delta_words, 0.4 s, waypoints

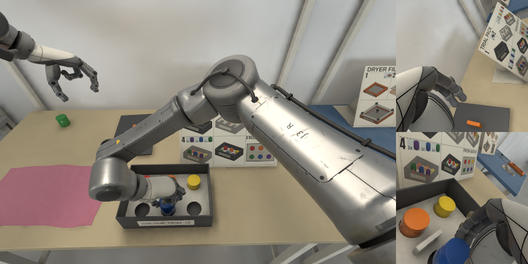R -100 566 272, 0 100 0, 93 0 36, 39, tips 14 22 134, 26 78 136, 7 78 135, -11 47 60. L -360 301 486, 0 100 0, -69 0 -72, 68, tips 12 -9 134, 26 -93 136, 6 -93 136, -11 -43 72. Base. Head -1 44. Camera 666, 0 69 72, 100 0 0

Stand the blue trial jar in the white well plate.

R down 31 tipaway 0 close 15t497528492i498486497m500487495r500499500 L right 0t500500500i500500500m500500500r500500500 B500500500
